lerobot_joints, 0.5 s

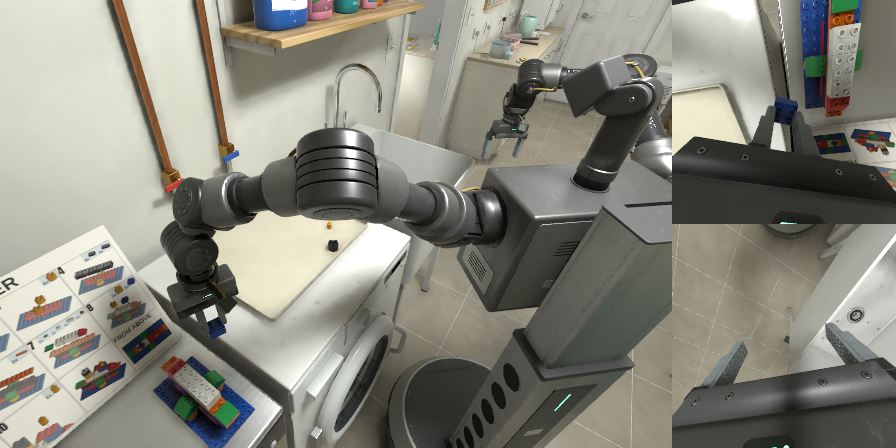R joints 120 16 -117 86 -75 30 156, 576 -173 142, 0 0 -100, 0 100 0, 110. L joints 36 139 -85 93 -50 36 85, -6 757 123, 1 0 -100, -43 90 -1, 25. Torso joints 647. Base. Camera -460 598 733, 76 -14 -63, -15 -99 3
{"right_j1.pos": 120.1, "right_j2.pos": 16.3, "right_j3.pos": -117.0, "right_j4.pos": 85.5, "right_j5.pos": -74.6, "right_j6.pos": 30.1, "right_j7.pos": 156.4, "right_grip.pos": 100, "left_j1.pos": 36.3, "left_j2.pos": 138.8, "left_j3.pos": -85.2, "left_j4.pos": 93.5, "left_j5.pos": -50.4, "left_j6.pos": 35.5, "left_j7.pos": 85.1, "left_grip.pos": 22, "t1.pos": 646.7, "forward.pos": 0.0, "left.pos": 0.0, "turn_left.pos": 0.0}

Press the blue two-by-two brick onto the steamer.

{"right_j1.pos": 120.1, "right_j2.pos": 16.3, "right_j3.pos": -117.0, "right_j4.pos": 85.5, "right_j5.pos": -74.6, "right_j6.pos": 30.0, "right_j7.pos": 156.4, "right_grip.pos": 100, "left_j1.pos": 39.7, "left_j2.pos": 133.7, "left_j3.pos": -94.9, "left_j4.pos": 73.8, "left_j5.pos": -53.1, "left_j6.pos": 42.9, "left_j7.pos": 89.2, "left_grip.pos": 0, "t1.pos": 646.7, "forward.pos": 0.0, "left.pos": 0.0, "turn_left.pos": 0.0}
